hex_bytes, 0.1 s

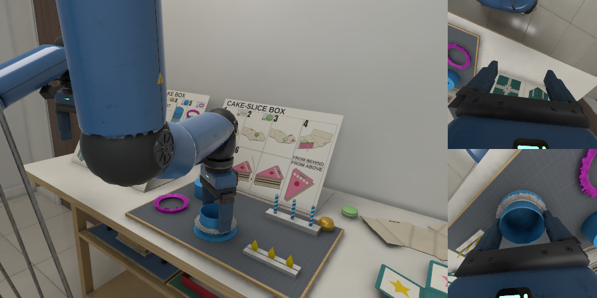R -2 365 615, 0 100 0, -45 0 89, 82. L -376 226 754, 0 100 0, -92 0 40, 94. Base. Camera 413, 1 30 95, 100 -4 0

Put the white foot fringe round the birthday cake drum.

8007FF838800800800275800800800800800800000800800800
